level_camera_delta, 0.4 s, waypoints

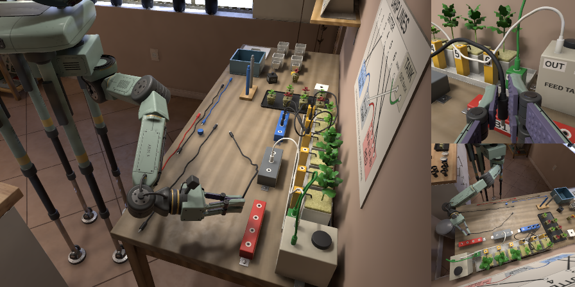R 47 621 517, 97 19 14, 14 -2 -99, 10. Base. Camera 724, -1 63 78, 100 1 0

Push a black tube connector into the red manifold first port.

R543506502502506484490 B500500500
